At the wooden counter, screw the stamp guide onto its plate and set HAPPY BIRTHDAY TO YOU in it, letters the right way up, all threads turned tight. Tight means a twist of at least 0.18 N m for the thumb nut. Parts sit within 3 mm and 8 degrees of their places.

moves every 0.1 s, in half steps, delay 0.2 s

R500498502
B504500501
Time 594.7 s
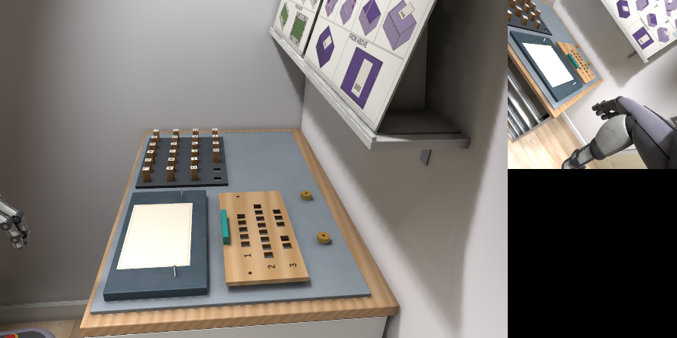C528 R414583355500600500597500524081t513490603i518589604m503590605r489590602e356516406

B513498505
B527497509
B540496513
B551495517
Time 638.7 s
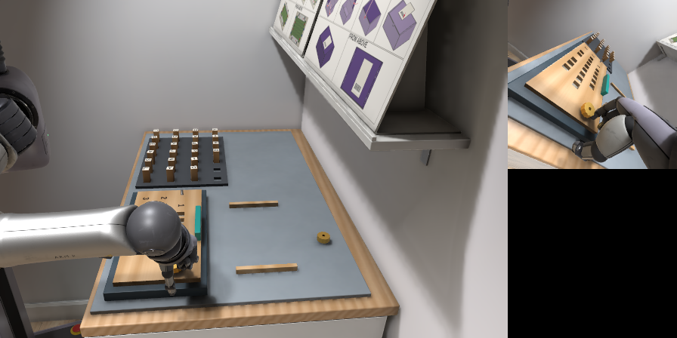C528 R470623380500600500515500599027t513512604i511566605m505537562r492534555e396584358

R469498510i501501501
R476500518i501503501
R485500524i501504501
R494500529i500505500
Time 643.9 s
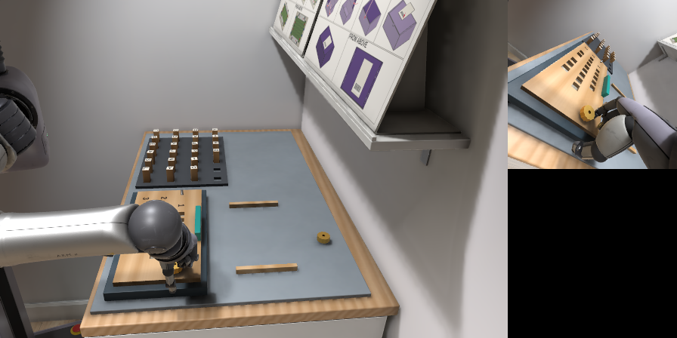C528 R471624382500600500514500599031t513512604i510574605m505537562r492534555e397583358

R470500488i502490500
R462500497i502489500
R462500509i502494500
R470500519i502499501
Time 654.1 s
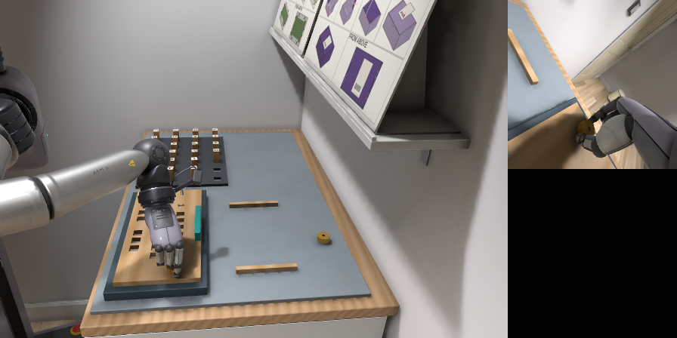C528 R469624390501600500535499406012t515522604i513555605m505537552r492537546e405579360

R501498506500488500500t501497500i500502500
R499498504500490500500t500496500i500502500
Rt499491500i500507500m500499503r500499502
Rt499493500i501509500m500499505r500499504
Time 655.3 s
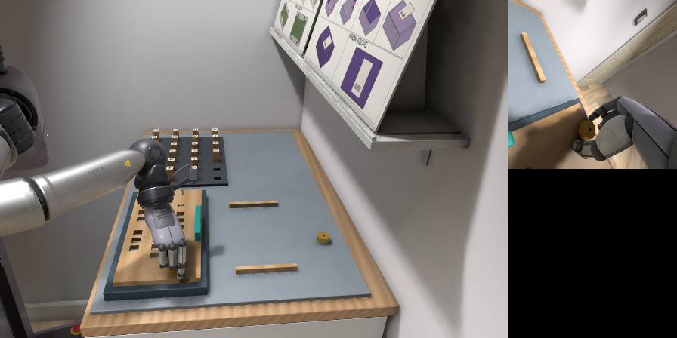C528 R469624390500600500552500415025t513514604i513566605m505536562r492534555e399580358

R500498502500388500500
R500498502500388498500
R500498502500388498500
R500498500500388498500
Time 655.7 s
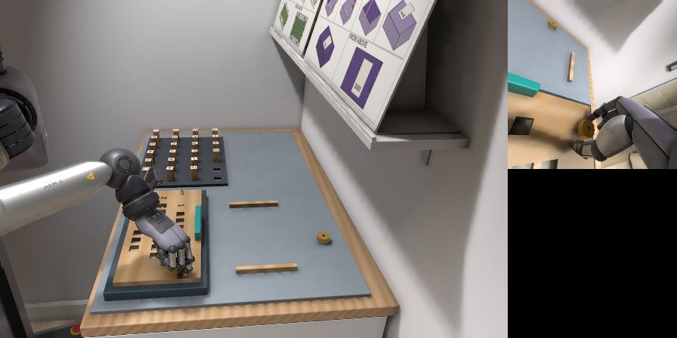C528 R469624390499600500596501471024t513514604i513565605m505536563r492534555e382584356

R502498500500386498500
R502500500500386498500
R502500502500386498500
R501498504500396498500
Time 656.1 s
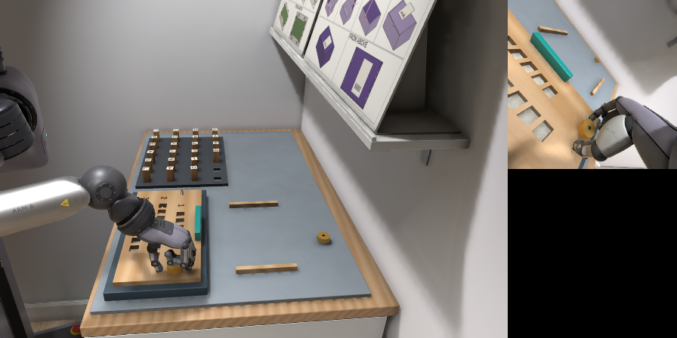C528 R469624390499600500593501537024t513514604i513565605m505536563r492534555e378584356

R501498504500426498500
hold
hold
hold
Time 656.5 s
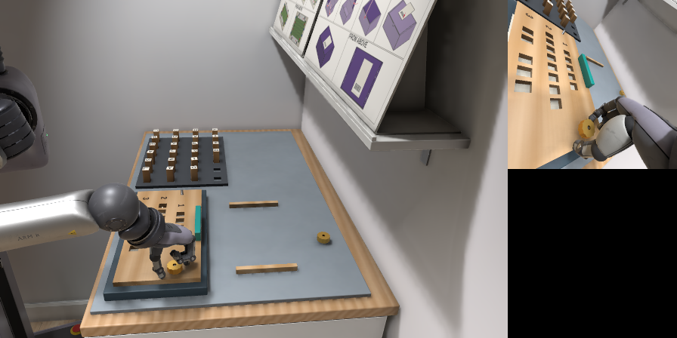C528 R469624390500600500567500574024t513514604i513565605m505536563r492534555e383584356

hold
Ri500499500
Rt500504500i500495500
R500498502500502500500
Rt500504500i500495500
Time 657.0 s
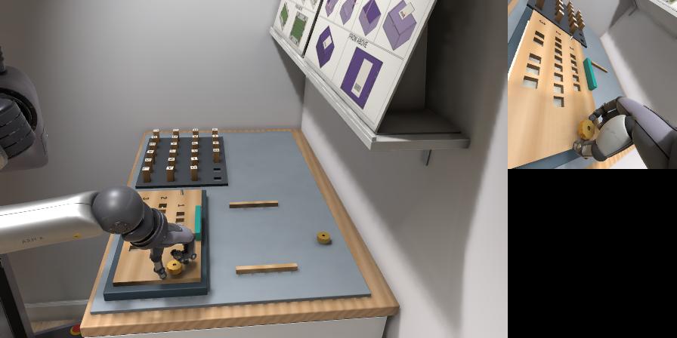C528 R469624390500600500565500576024t513514604i513565605m505536563r492534555e383584356

Rt500504500i500495500
R500500502t500504500i500495500
Rt500504500i500495500
Rt500504500i500500499
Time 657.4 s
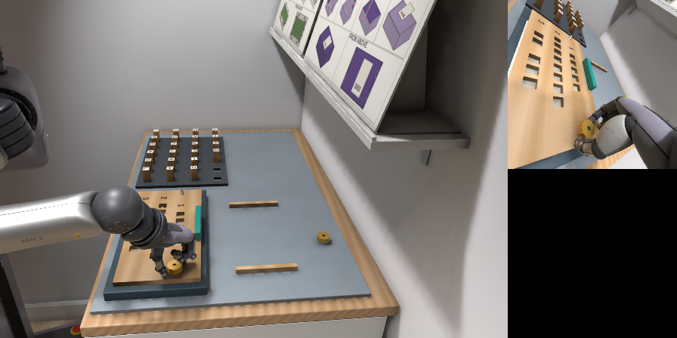C528 R469624390500600500566500576016t513519604i513559605m505536563r492534555e383584356

R500500502498504500500t500506499i501492498
R500500502500518500500t502521493i504477492m500500498r500500498
R499498504500536500500t504533485i506465483m500500497
R497498504500550500500t504537481i506462479r500500498
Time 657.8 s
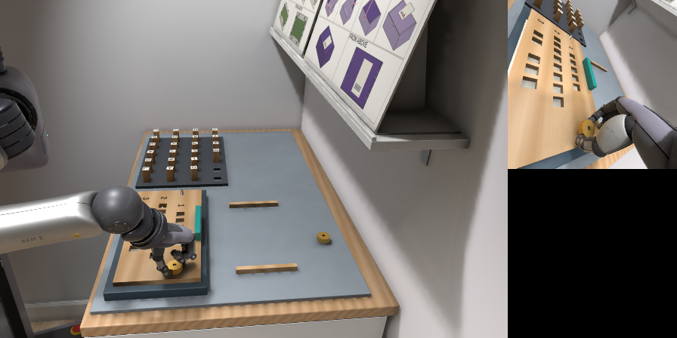C528 R469624390500600500568500573012t513522604i514557605m505536562r492534555e383584356

R497498504500556500500t505537481m500500497r500500498
R500498502500558500500t507537481m500500497r500500498
R500498502500558500500i507462478r500500498e484498501
R502498502500558500500t509536481m500500497r500500498
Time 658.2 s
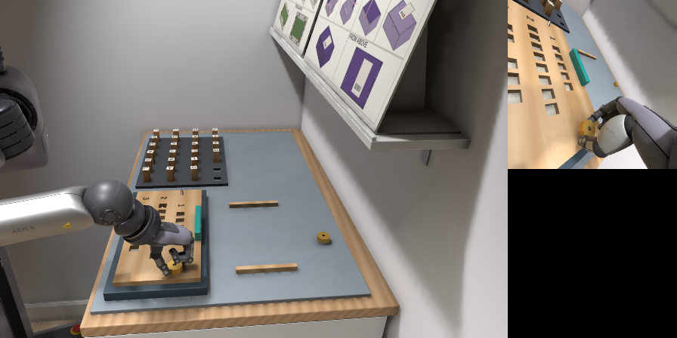C528 R469624390500600500587500549010t509524604i514556605m505537558r492534552e378583356

R502498502500560500500
R502498502500560500500i507463479m500500497r500500498
R500498502500560500500
R500498502500558500500
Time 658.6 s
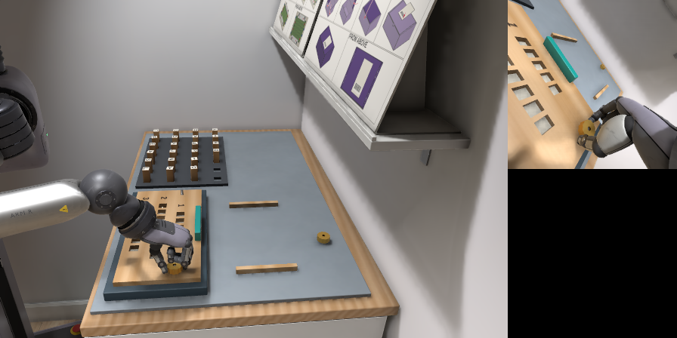C528 R469624390500600500599500516010t512523604i513556605m505537555r492534550e377582356

R500498502500558500500m500501499r500501498
R502498502500560500500
R502498502500560500500
R502498502500560500500
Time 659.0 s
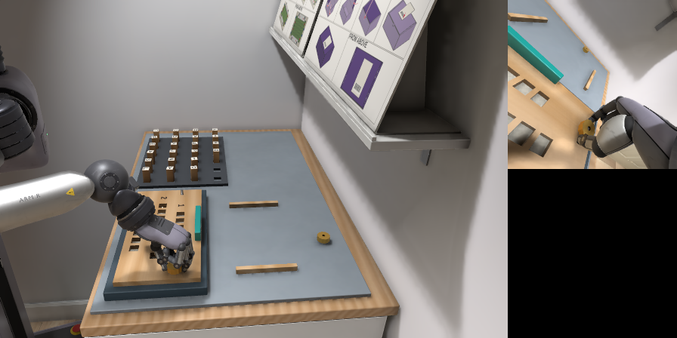C528 R469624390500600500598500482011t512523604i513556605m505537553r492535548e380582356

R502498502500558500500
R502498502498558500500
R502498502498558500500
R502498502500558500500t508537480m500500499r500501500
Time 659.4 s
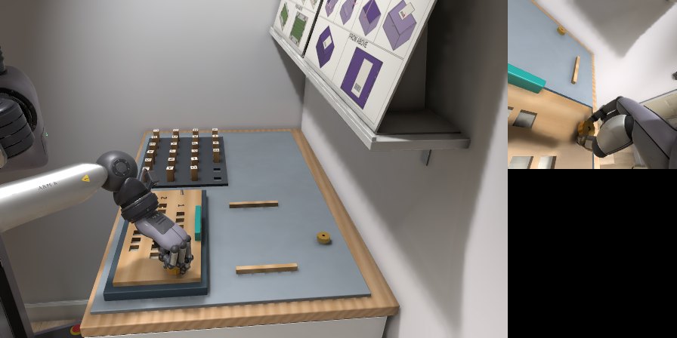C528 R469624390500600500584500446011t512523604i513556605m505538553r492535547e387581356

R502498502500560500500
R502498502500560500500
R502498502500560500500
R502498502500558500500
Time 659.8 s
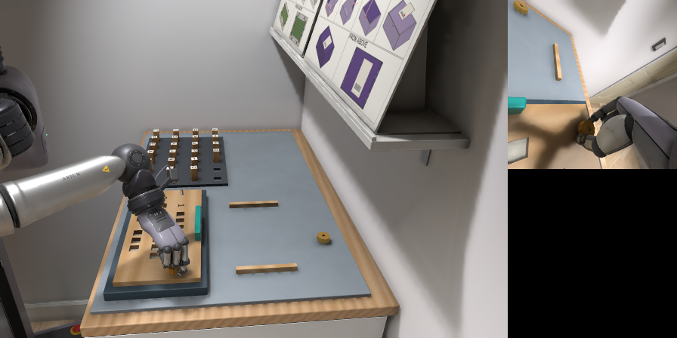C528 R469624390500600500563500423011t514523604i513556605m505538552r492536547e397580358

R502498502500556500500
R502498502500538500500
R502498502500520500500
hold
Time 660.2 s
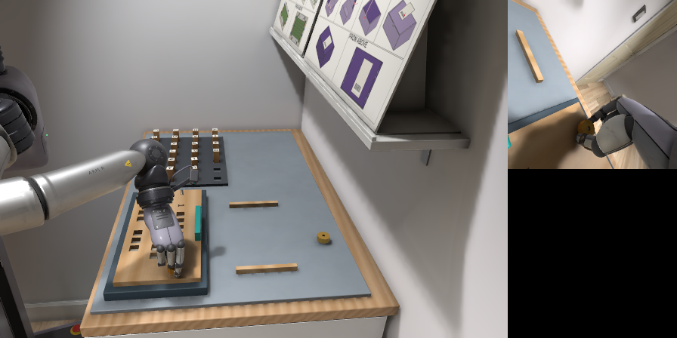C528 R469624390500600500536500407011t514523604i513556605m505537552r492536547e405578360

R502498502500502500500
hold
hold
R502498502500514500500
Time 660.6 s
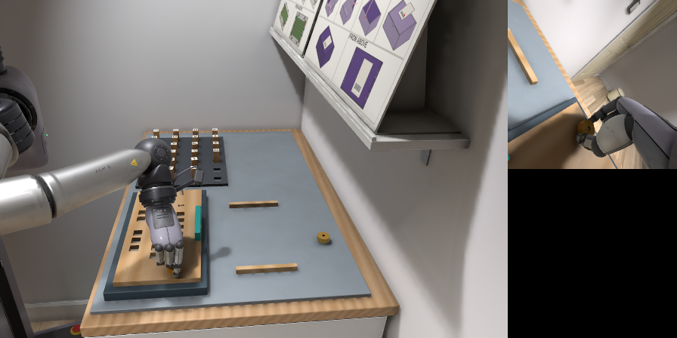C528 R469624390500600500533500406011t514523604i513556605m505537552r492536547e406578360

R504498503500528500500
R504498503500538500500
R504498503500540500500t505537480
R502498502502536500500
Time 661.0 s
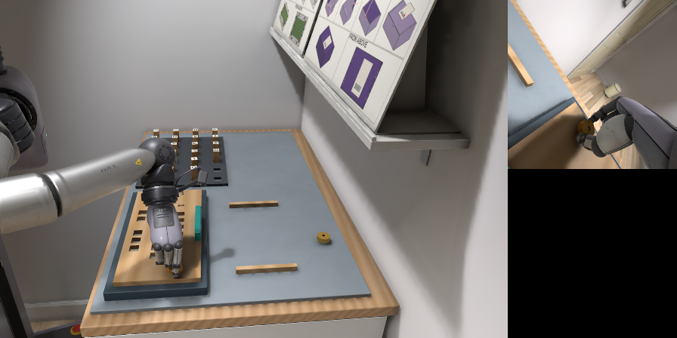C528 R469624390500600499518499402011t513523604i513556605m505537552r492536547e409577361

R502498500502528500500
R502498500502524500500
R500498500500520500500
R500498500500516500500
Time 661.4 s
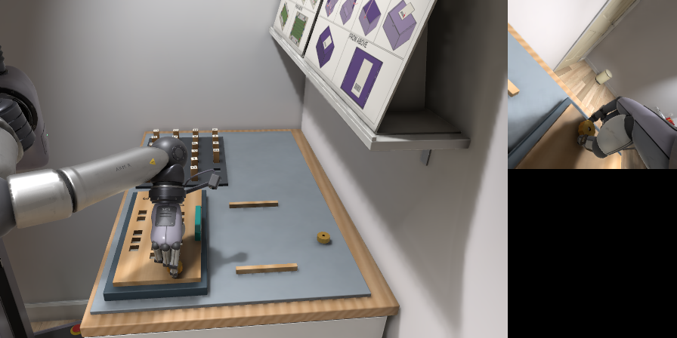C528 R469624390500600500501500400011t510523604i513556605m505537552r492536547e413576363

hold
hold
hold
R500498502502496500500t510535483i506466482
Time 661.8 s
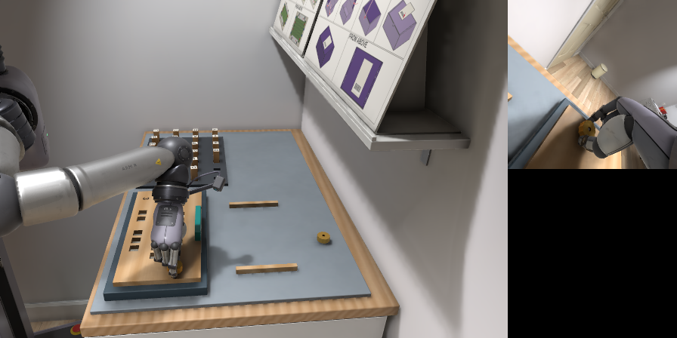C528 R469624390500600499496499400011t510523604i513556605m505537552r492536547e414576364

R500498502502492500500t504517495i502483495
R498498502502490500500t500499500i500501500
R498498502500490500500t500498500i500502500
R498498502500492500500t500498500i500503500
Rt500497500i500503500
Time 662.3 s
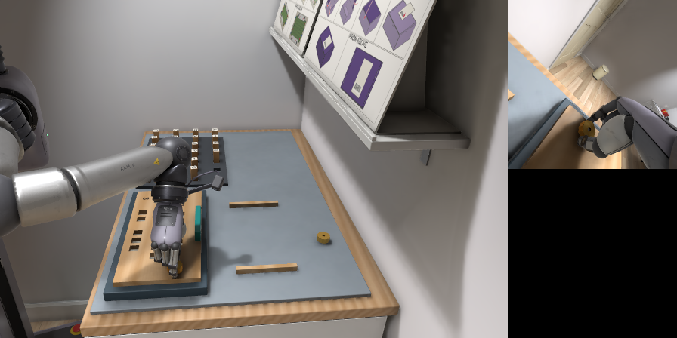C528 R469624390500600500500500400014t509521604i513558605m505537552r492536547e413576363

Rt501490500i500508500m500499503r500499503
Rt502492500i500506500m500499506r500499504
Rt502495500m500499507r500499504
Rt502500500m500500505r500499504
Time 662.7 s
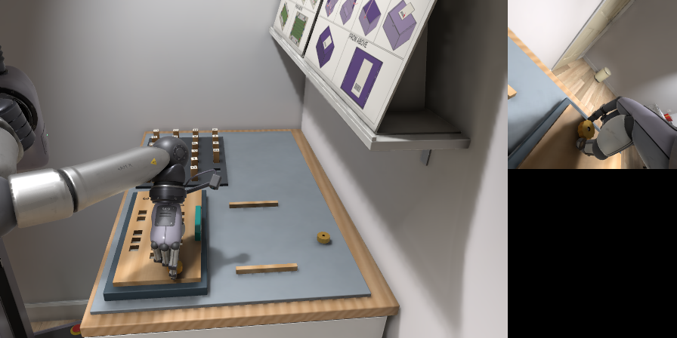C528 R469624390501600500502500400025t510513604i513564605m505536555r492535550e413576363

R500498502500482502500m500500504r500499504
R500498502500450502500
R500498502500422500500m500500502
R498498502500406500500r500500501
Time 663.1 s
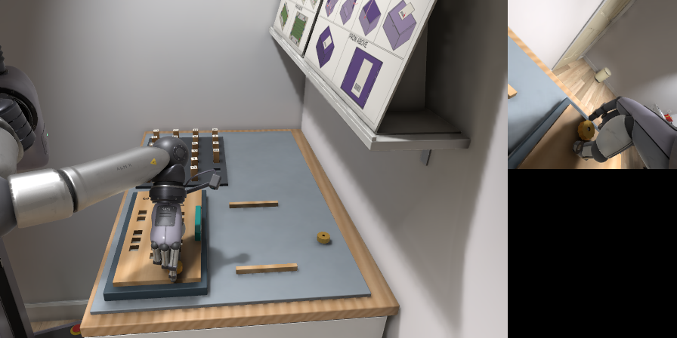C528 R469624390500600500508500400025t512513604i513565605m505536561r492534554e411577362

R498498502500402498500
R498498502500400500500
R500500502498400500500
R500500502498400500500
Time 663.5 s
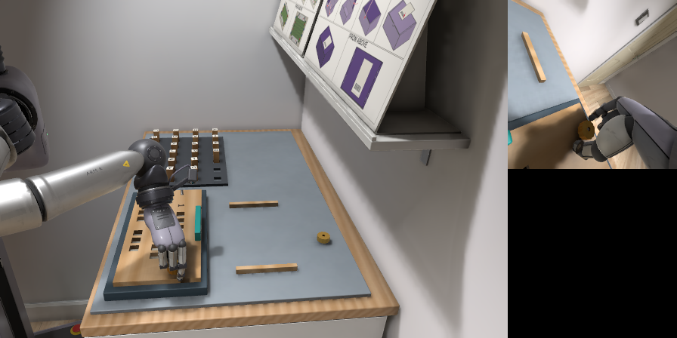C528 R469624390500600501564501423025t512513604i513565605m505536562r492534555e397581358

R500498502498418498500
R500498500500450498500i499500500
hold
hold
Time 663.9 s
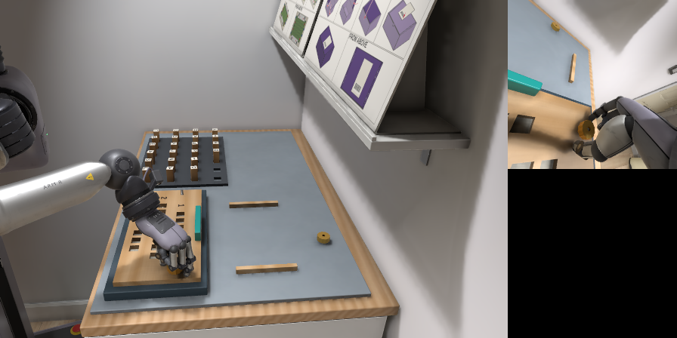C528 R469624390500600500593500462025t512513604i513565605m505536562r492534555e384583356

hold
hold
R500498502500502500500t500504500i500496500
Rt500505500i500495500
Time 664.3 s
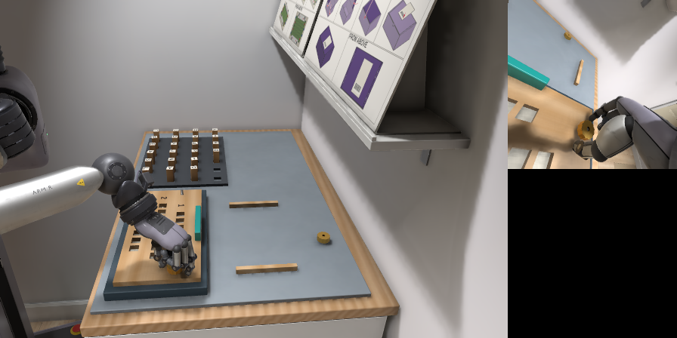C528 R469624390500600500594500465025t512513604i512565605m505536562r492534555e383583356

R499498504i500495500
Rt500504500i500495500
Rt500503500i500495500
Rt500503500i500495500
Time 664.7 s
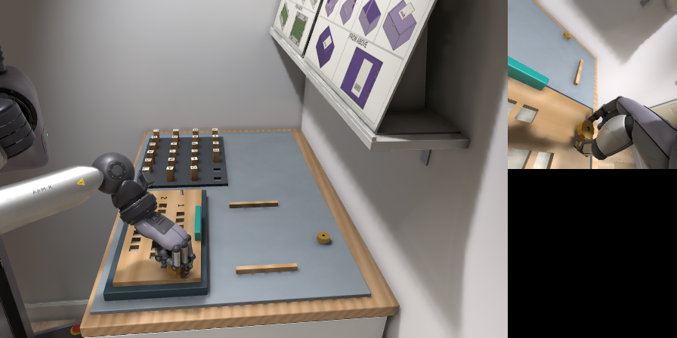C528 R469624390500600500593500464018t512518604i512560605m505536562r492534555e383583356

Rt500504500i500495500
R500500502500504500500i500499500
R500500502500518500500t501513497i502485496m500500499r500500499
R499500504500534500500t503528489i505471487m500500497r500500497
R501500504500546500500t505538481i508462477
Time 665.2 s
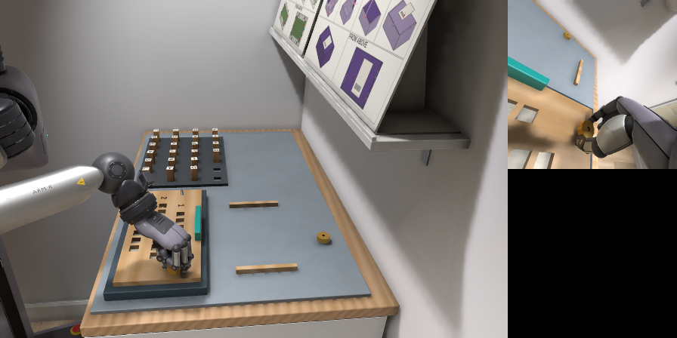C528 R469624390500600500592500461013t512521604i512557606m506536562r492534555e384583356

R501498504500550500500m500500497
R501498504500552500500t507538481i507462478m500500497r500500498
R500498502500550502500r500500498
R500498502498536500500t510538480m500500497r500500498
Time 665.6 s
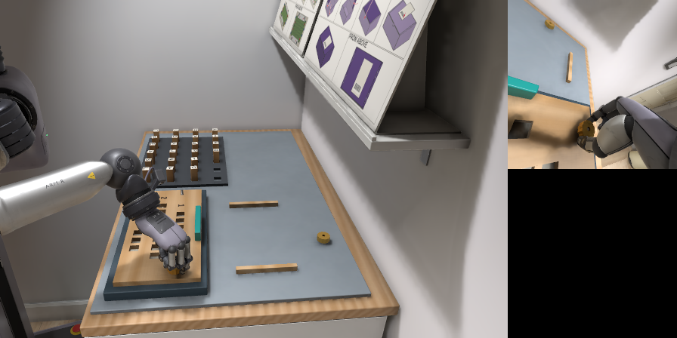C528 R469624390500600500580500440010t509523604i514555605m506536559r492534552e391582357

hold
Rt511538480m500500497r500500498
R500498502500502500500
hold
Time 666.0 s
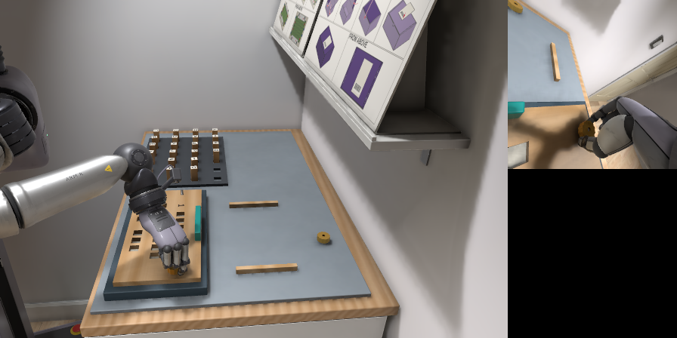C528 R469624390501600500567499426010t509523604i513555605m506536555r492534550e396581357

Rm500501499r500501498
R500498502500498500500t504521493i503479492r500500499
R500498502500494500500t499500500i501500500m500500501r500500501
R500498502500490500500t499499500i501501500m500499501
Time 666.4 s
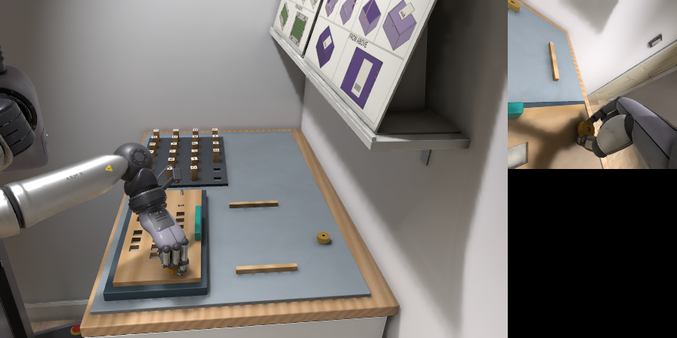C528 R469624390500600500567500425011t512522604i512555605m506537553r492535548e396581357

R500498502500488500500t499498500i500502500
R500498502500490500500t499497500i500503500
Rt500492500i500507500m500500502r500500502
Rt501492500i500508500m500500505r500499504
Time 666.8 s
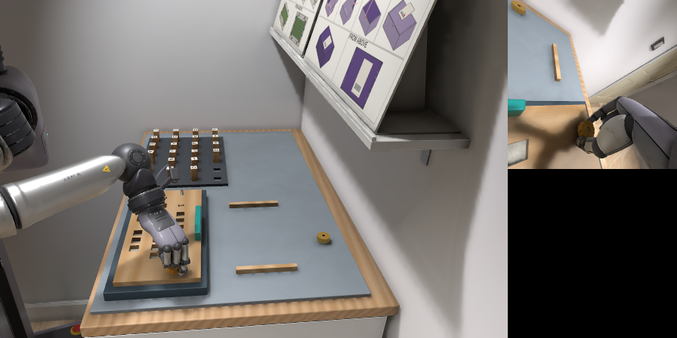C528 R469624390500600500571500430016t511519604i513559605m506536554r492534549e394581357

Rt502495500i500505500m500500505r500499504
Rm500500505r500500504
Rt501500500
Rt501504500i500497500m500501503
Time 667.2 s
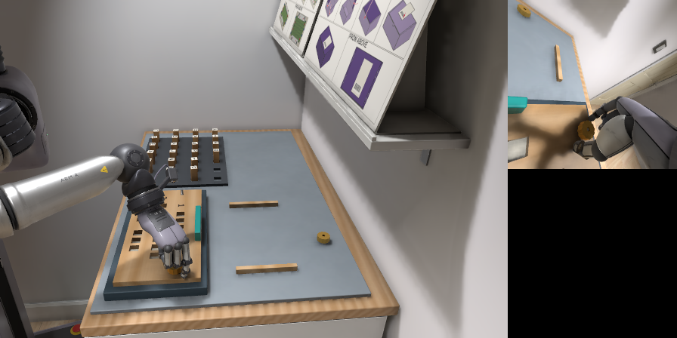C528 R469624390500600500572500430026t512513605i513566606m506536559r492533553e393582357

R498500502500492500500t501509499i501493499m500501501
R498500502500486500500t500503500i500497500m500500501
R498500502500486500500t501508499i501492499m499500500
Rt500498500i500502500
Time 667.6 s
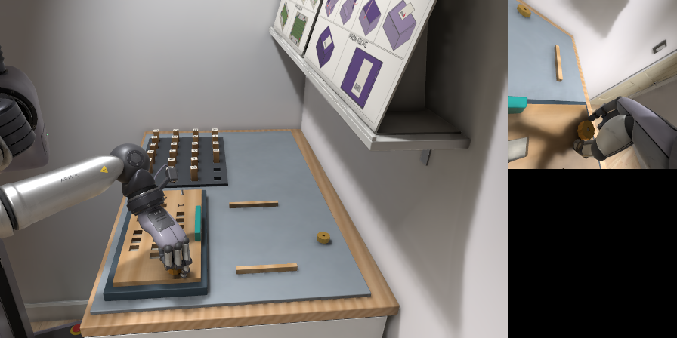C528 R469624390500600500574500433018t513518604i513561605m506537562r492534555e392582357

hold
Ri499504500
Ri499501500
hold
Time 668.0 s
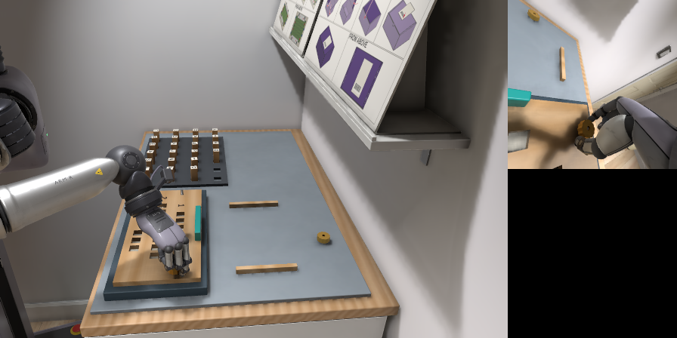C528 R469624390500600500576500436021t513517604i513563605m505537562r492534555e391582357

Rt500505500i500496500
hold
Ri500496500
Rt500503500i500496500
Rt500498500i500496500
Rt500499500i500499500
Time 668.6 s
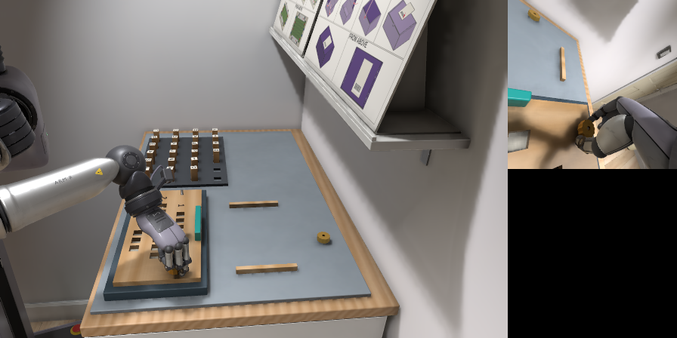C528 R469624390500600500576500435015t513520604i513558605m505537562r492534555e391582357

R502498502498510500500t501515496i502485496m501500499r500500499
R502498502498528500500t503530489i505472488m501500497r500500497
R501498504500544500500t505538481i507464480
R502498502500554500500m500500497
R502498502500558500500t506538480i507464480m500500497r500500498
